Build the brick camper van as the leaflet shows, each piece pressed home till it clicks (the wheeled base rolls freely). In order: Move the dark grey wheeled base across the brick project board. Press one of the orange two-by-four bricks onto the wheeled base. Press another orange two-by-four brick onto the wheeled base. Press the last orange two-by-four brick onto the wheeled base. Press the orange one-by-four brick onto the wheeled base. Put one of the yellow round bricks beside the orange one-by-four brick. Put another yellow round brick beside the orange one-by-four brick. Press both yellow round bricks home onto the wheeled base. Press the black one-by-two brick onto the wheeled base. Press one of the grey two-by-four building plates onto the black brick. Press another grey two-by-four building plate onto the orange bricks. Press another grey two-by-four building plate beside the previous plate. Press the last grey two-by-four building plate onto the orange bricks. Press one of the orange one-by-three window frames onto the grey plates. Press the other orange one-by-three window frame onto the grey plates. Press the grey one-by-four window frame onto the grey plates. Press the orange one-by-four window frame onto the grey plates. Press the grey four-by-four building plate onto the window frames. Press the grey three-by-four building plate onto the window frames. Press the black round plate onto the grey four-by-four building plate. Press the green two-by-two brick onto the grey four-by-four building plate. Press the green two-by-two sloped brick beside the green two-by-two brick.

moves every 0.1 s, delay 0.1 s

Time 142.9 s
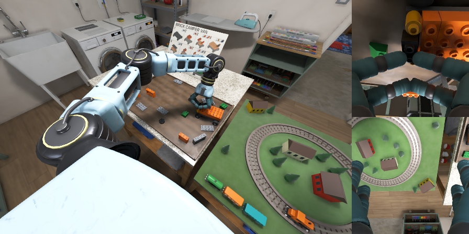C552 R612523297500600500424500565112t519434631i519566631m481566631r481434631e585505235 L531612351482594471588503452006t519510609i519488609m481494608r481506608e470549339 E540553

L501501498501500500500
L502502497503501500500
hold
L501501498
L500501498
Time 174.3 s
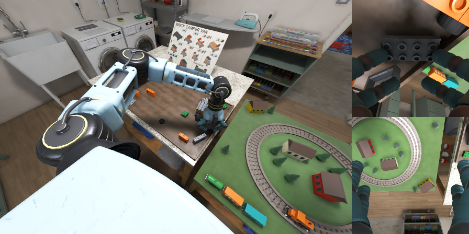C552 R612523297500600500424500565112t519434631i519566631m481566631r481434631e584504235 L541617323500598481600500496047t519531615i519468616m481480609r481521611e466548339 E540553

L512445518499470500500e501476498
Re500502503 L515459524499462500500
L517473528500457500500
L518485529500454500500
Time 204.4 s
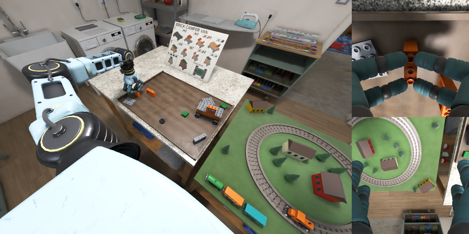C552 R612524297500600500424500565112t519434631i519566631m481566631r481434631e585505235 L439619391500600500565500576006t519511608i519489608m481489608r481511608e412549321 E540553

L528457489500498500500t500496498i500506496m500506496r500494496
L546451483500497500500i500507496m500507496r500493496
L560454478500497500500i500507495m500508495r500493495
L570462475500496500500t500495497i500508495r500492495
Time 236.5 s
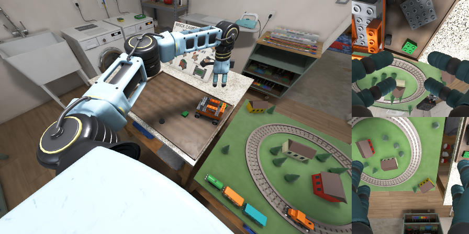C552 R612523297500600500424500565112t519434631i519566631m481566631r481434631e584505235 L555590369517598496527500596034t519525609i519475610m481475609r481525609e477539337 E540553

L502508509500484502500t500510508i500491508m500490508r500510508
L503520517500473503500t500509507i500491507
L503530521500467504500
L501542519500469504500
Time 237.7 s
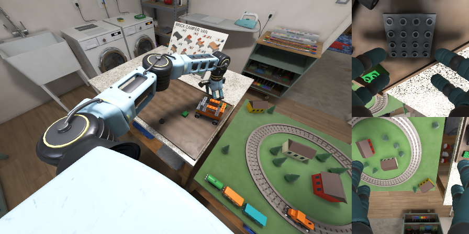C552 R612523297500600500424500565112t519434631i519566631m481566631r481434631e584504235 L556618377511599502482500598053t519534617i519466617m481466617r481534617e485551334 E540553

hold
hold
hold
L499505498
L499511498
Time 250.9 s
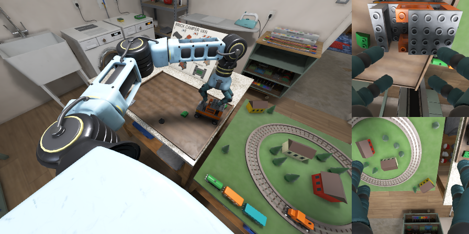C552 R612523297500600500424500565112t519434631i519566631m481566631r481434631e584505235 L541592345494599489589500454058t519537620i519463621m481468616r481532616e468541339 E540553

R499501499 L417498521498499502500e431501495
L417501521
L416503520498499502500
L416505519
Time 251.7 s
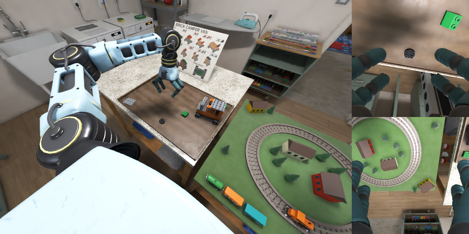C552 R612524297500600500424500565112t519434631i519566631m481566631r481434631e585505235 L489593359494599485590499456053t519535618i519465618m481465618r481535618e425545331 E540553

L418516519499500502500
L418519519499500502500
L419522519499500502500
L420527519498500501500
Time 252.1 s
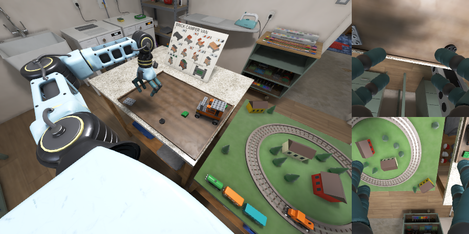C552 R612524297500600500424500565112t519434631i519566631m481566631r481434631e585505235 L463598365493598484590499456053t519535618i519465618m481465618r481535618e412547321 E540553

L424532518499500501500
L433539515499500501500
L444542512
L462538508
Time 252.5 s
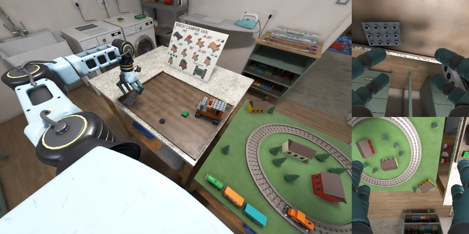C552 R613524297500600500424500565112t519434631i519566631m481566631r481434631e585505235 L439608371493598481590499456053t519535618i519465618m481465618r481535618e406548315 E540553

L478530504
L490519501501500501500
hold
hold
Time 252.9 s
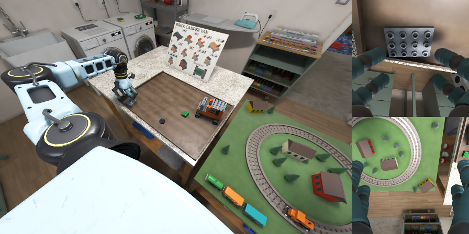C552 R613524297500600500424500565112t519434631i519566631m481566631r481434631e585505235 L429618374492598481590499456053t519535618i519465618m481465618r481535618e406549314 E540553

hold
hold
L500505499
L500510499
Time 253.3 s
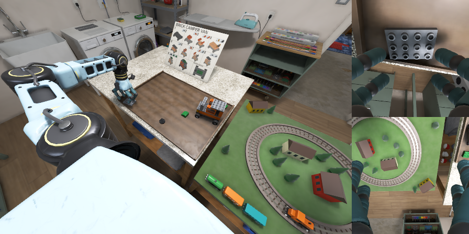C552 R613524297500600500424500565112t519434631i519566631m481566631r481434631e585505235 L429619374491598481590500456053t519535618i519465618m481465618r481535618e406549314 E540553

L500515498501499500500
L500515498
L500511498
hold
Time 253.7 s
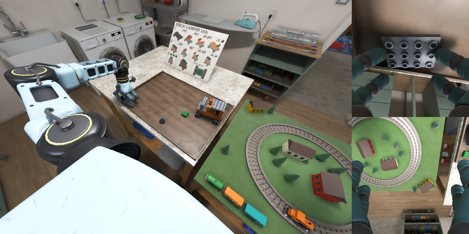C552 R613524297500600500424500565112t519434631i519566631m481566631r481434631e585505235 L429624374491598482590500457053t519535618i519465618m481465618r481535618e406549315 E540553

hold
hold
hold
Lt500494495m500507495r500493495
hold
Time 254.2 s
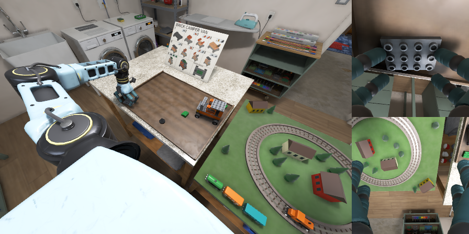C552 R613524297500600500424500565112t519434631i519566631m481566631r481434631e585505236 L429625374492598482590500457053t519534617i519465617m481465617r481535618e406549315 E540553

R500500498 Lt500494495m500506495r500494495
Lt500501500m500504496r500496496
Lt500501501m500503497r500497497
hold
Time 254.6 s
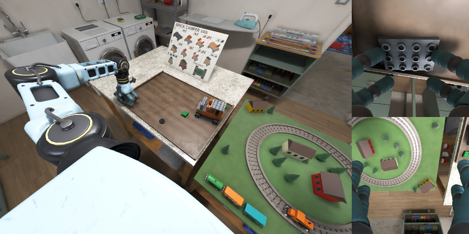C552 R613524297500600500424500565112t519434631i519566631m481566631r481434631e585505236 L429625374491598483590500457050t519530614i519464618m481473612r481527612e406549315 E540553

Lt500497498i500504499m500502500r500498500
Lt500494497i500507498m500504499r500496499
Li500508498m500505499r500495499
Lt500492496i500510497m500505498r500495498
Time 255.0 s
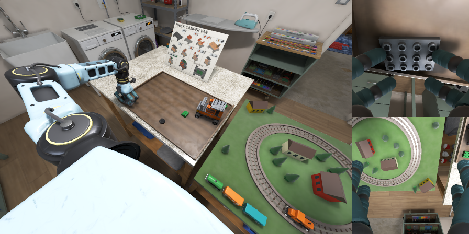C552 R613524297500600500424500565112t519434631i519566631m481566631r481434631e585505236 L429625374491598483590500457048t519530614i519466617m481476610r481524610e406549315 E540553

Lt500492495i500512494m500505497r500495497
Li500513494
L499500499
L500492499
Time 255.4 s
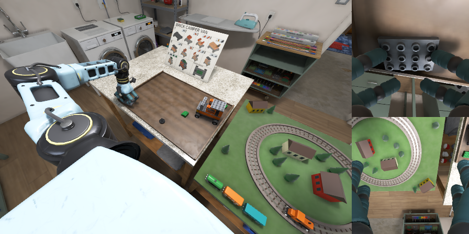C552 R613524297500600500424500565112t519434631i519566631m481566631r481434631e585505236 L429625374491598483590500457047t519530614i519467616m481481608r481519608e406549315 E540553

L502481498499499500500
L512461496499495500500
L524446493500490500500
L540440491500485500500
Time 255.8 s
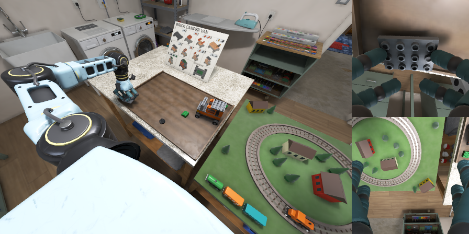C553 R613524297500600500424500565112t519434631i519566631m481566631r481434631e585505235 L431618373492598482591500459047t519529613i519466617m481481607r481519607e406548314 E540553

L551444488500480500500
L561452487499476500500
L567461486499474500500
L572469485499472500500
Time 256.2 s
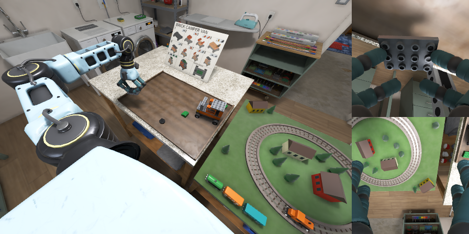C552 R613524297500600500424500565112t519434631i519566631m481566631r481434631e585505236 L447601371496598481598500480047t519529613i519466617m481481607r481519607e407548316 E540553

L574475483499471500500
L576480483499470500500
L577484483500470500500
L577488483500470499500e533497524
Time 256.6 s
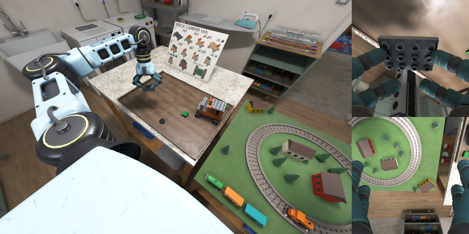C552 R613524297500600500424500565112t519434631i519566631m481566631r481434631e585505235 L471593366502598480599501512047t519529613i519466617m481481607r481519607e414547323 E540553

L577491483500470499500e536495523
L578494483500470499500
L578497482500470499500
L578500482500470499500
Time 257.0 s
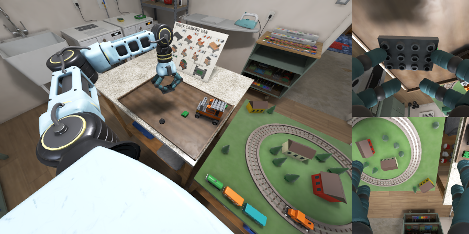C552 R612524297500600500424500565112t519434631i519566631m481566631r481434631e585505235 L496590361508598482590501544047t519529613i519466617m481481607r481519607e425546331 E540553

L578503482500469499500
L578506483500469499500
L577509483500470499500e555499514
L572513484501472499500e553499510
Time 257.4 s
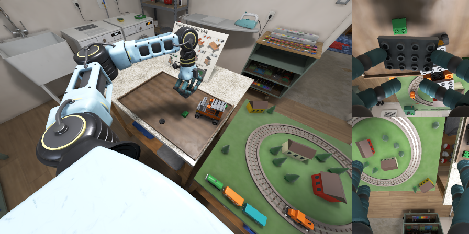C552 R612524297500600500424500565112t519434631i519566631m481566631r481434631e585505235 L521591356513598486570501571047t519529613i519466617m481481607r481519607e440545337 E540553

L564516485501475499500
L547517488501481499500
L530516492501488499500
L515512496
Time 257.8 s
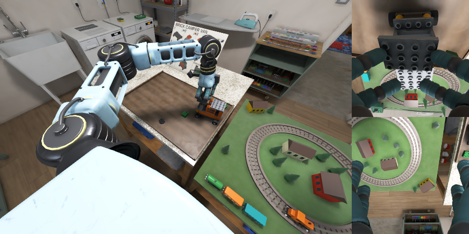C552 R612524297500600500424500565112t519434631i519566631m481566631r481434631e584505235 L540596352516598490549501587047t519529613i519466617m481481607r481519607e455545340 E540553

hold
L502502499500499499500
hold
hold
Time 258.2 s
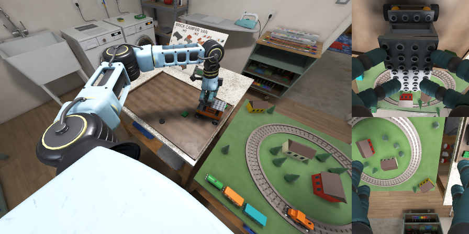C552 R612524297500600500424500565112t519434631i519566631m481566631r481434631e584505235 L542599352517598491546501589047t519529613i519466617m481481607r481519607e458546340 E540553

L502500499498500501500
L503501500496500502500
L503501500496500502500
L503501500
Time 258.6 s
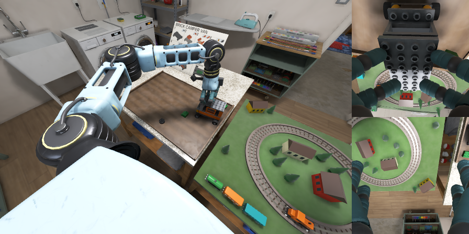C552 R612524297500600500424500565112t519434631i519566631m481566631r481434631e584505235 L543599352516598488546503589047t519529613i519466617m481481607r481519607e459547340 E540553

L502501499
hold
L500502498
L499503499
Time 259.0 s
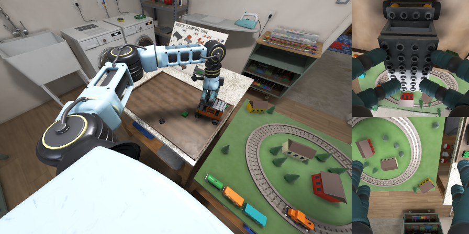C552 R612524297500600500424500565112t519434631i519566631m481566631r481434631e584505235 L544599352515598486546505589047t519529613i519466617m481481607r481519607e461547340 E540553

L500506499
L500509500
L500513501t500493497i500514493
L500516501
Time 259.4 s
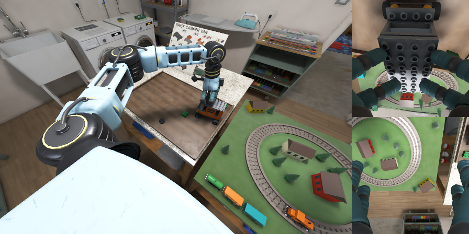C552 R612524297500600500424500565112t519434631i519566631m481566631r481434631e585505236 L544600352515598487546505589047t519529613i519466617m481481607r481519607e461547340 E540553

L500515501
L500513501t500492496i500513494
L500508501499500500500
L499502500
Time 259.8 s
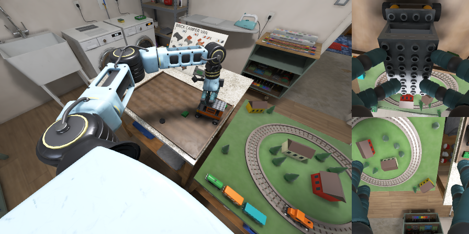C552 R613524298500600500424500565112t519434631i519566631m481566631r481434631e585505237 L544601353514598487546505589047t519529613i519466616m481481607r481519607e463548341 E540553

L499501500
hold
L499501499
hold
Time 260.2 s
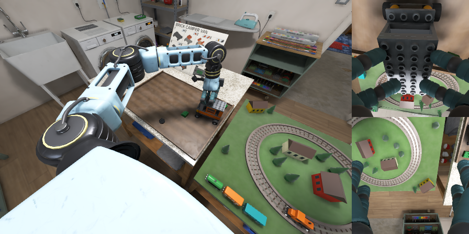C552 R612524297500600500424500565112t519434631i519566631m481566631r481434631e584505236 L544601352514598486546506588047t519529613i519466617m481481607r481519607e462547340 E540553

hold
hold
L500500499t500496498i500507497
L499498499t500499500i500500499
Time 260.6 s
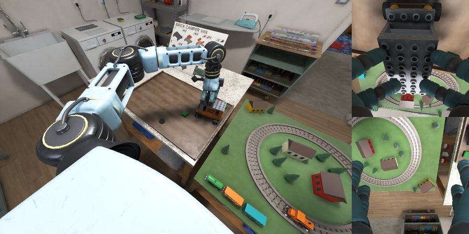C552 R612524297500600500424500565112t519434631i519566631m481566631r481434631e584505236 L544601352514598486546506588047t519529613i519466617m481481607r481519607e462547340 E540553

L499491499t500504503i500496503m500498500r500502500
L499483499t500507506i500494507m500496501r500504501
L500476499t500509507i500492511m500490507r500511507
L500474498t500503502i500498503m500486510r500514510
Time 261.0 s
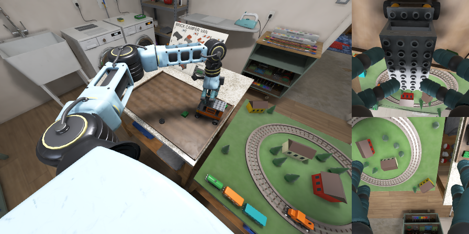C552 R612524297500600500424500565112t519434631i519566631m481566631r481434631e584505235 L544598352515598486546506589056t519534617i519462621m481479608r481521608e461547340 E540553

L500480498i500504495
Lt500498498i500506492
Lm500496502
hold
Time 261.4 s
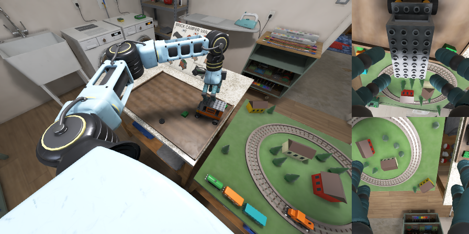C552 R612524297500600500424500565112t519434631i519566631m481566631r481434631e584505235 L544592352515598486546506589055t519535618i519464619m481467617r481533617e461544340 E540553

Lr500501500
hold
L496498498500503500500t500489492i500511492m500510492r500490492
L491496497501507500500t500498499i500504499m500503499r500497499
L479495494501516500500t500495496i500505496m500505496r500495496
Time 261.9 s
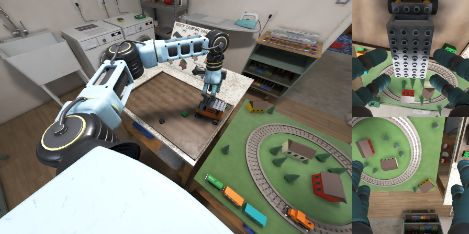C552 R612524297500600500424500565112t519434631i519566631m481566631r481434631e584505235 L543592352515598486547506588044t519529614i519470615m481470615r481530615e461544340 E540553

L464496490501528499500t500498497i500503497m500503497r500497497
L451499486501538499500i500503496m500503496r500497496
L443503484501544499500t500498497m500502497
L441507483501546500500t500497498i500502498m500502498r500498498
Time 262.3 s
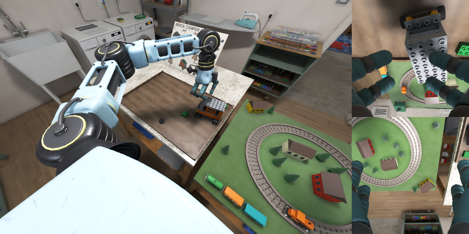C552 R612524297500600500424500565112t519434631i519566631m481566631r481434631e584505235 L532591349511598483572504570037t519526611i519474611m481473611r481526611e453545340 E540553

L440510483500547500500t500499500i500501500m500501500r500499500
L441513483500547500500t500498499i500503499m500504499r500496499e458503488
L441515483500547500500i500501499m500502499r500499499
L441518482500547499500t500498499i500502499m500502499r500498499
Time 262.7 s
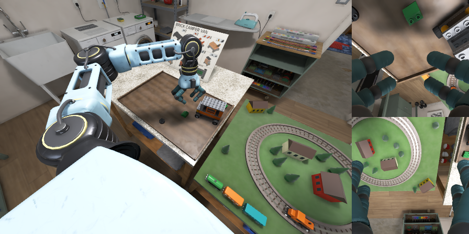C552 R612524297500600500424500565112t519434631i519566631m481566631r481434631e584505235 L513594344503598481597502525033t519524610i519476610m481476610r481524610e439546337 E540553

L441522482499546499500t500500499i500500499m500500499r500500499
L442527482499546500500t500501500
L444533483499545500500
L449539485499541500500
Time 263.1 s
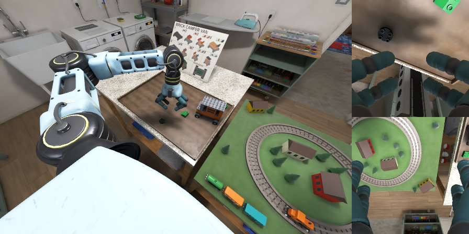C552 R612523297500600500424500565112t519434631i519566631m481566631r481434631e584505236 L494602339495598482597501475032t519524609i519476609m481476609r481524609e425548331 E540553

L457546487499534500500
L469544490499525500500
L481537493500515500500
L491525496
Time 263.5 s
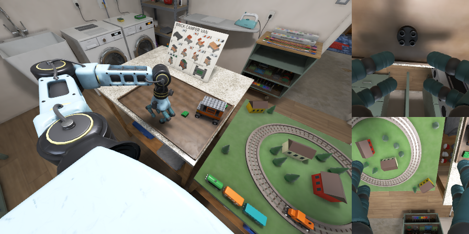C552 R613523297500600500424500565112t519434631i519566631m481566631r481434631e585505236 L481616336489598484581500442033t519524609i519476609m481476609r481524609e415550324 E540553

hold
L499505498500501500500
hold
hold
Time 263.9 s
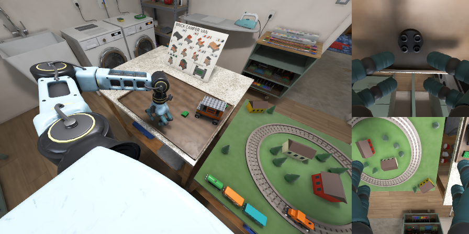C552 R612524297500600500424500565112t519434631i519566631m481566631r481434631e584505236 L479621335488598484579500438033t519524609i519476609m481476609r481524609e414550323 E540553

hold
L500505499
L500511499
L500516499500499500500
L500517498
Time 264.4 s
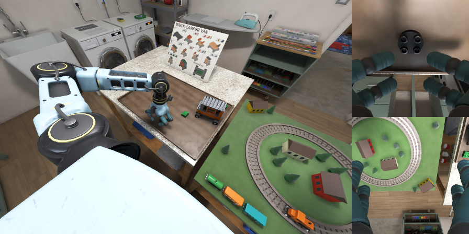C552 R612524297500600500424500565112t519434631i519566631m481566631r481434631e584505236 L479622335488598484579500438033t519524609i519476609m481476609r481524609e414550323 E540553

L500513498
hold
hold
hold
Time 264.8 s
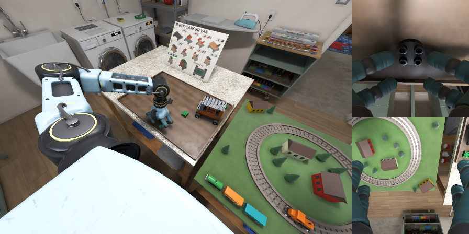C552 R612524297500600500424500565112t519434631i519566631m481566631r481434631e584505236 L479627335488598484579500439033t519524609i519476609m481476609r481524609e415551324 E540553

L500499499
hold
Lt500488500i500512500m500512500r500488500
Lt500498500i500502499m500502499r500498499
Lt500497498i500505497m500505497r500495497
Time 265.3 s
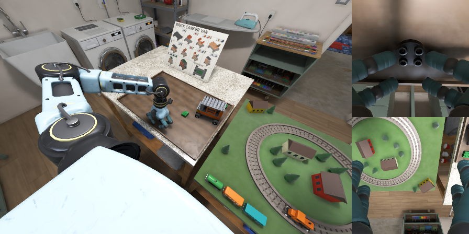C552 R612524297500600500424500565112t519434631i519566631m481566631r481434631e584505236 L479627335488598484579500439024t519520609i519480609m481480609r481520609e415551324 E540553

Li500503497r500499498
Lt500496498i500505498m500504498r500496498
Lt500497500i500504500
Lt500497500i500504500
Li500504499m500502500r500498500
